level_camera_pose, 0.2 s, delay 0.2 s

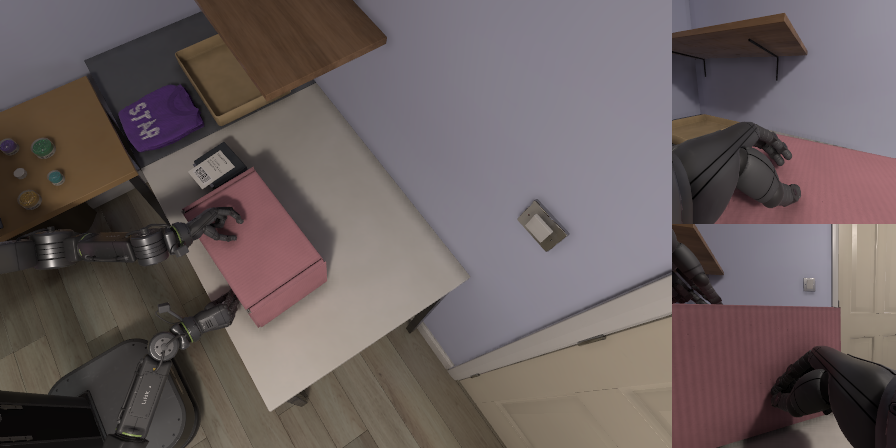R -274 1113 296, 27 59 76, 92 -38 -3, 0, tips 13 34 105, 19 42 105, 4 39 103, -8 34 51, -18 34 46. L -247 985 428, 77 64 -4, -25 24 -94, 30, tips 10 -18 105, 20 -60 105, 5 -61 105, -8 -34 55, -18 -33 50. Base. Camera 1169, 0 91 41, 100 0 0
R431778324527559576592462497000t500500500i500500500m500500500r500500500l500500500 L438746357577564496475524406030t500500500i500500500m500500500r500500500l500500500 B500500500

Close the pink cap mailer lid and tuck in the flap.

R427774315527559576592462497000t500506498i500500499m500501501 L437734358576565497474526407048t498511499i500497500m500497501
